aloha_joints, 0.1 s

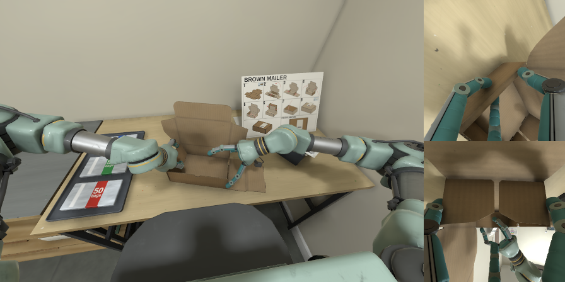R joints 68 59 -83 124 -98 39 87, 428 -90 78, 18 80 -58, -78 47 41, 142, tips 0 -91 141, 83 47 138, -48 28 152. L joints 98 33 -114 133 -161 87 73, 476 94 57, 55 -14 -82, 79 -20 57, 48, tips 0 55 147, 12 -7 147, -24 -13 151. Torso joints 290. Base. Camera 105 -11 527, 69 -9 -72, -13 -99 0
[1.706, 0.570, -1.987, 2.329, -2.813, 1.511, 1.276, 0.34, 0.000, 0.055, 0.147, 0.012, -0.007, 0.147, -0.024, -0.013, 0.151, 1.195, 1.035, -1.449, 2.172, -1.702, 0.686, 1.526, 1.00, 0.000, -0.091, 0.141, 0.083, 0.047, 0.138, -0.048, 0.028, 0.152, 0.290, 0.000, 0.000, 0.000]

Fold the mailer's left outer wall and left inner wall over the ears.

[1.707, 0.566, -1.984, 2.327, -2.806, 1.511, 1.276, 0.23, 0.000, 0.053, 0.148, -0.002, -0.003, 0.139, -0.020, -0.012, 0.150, 1.191, 1.033, -1.449, 2.172, -1.702, 0.680, 1.524, 0.92, -0.003, -0.081, 0.146, 0.071, 0.033, 0.146, -0.048, 0.028, 0.152, 0.290, 0.000, 0.000, 0.000]
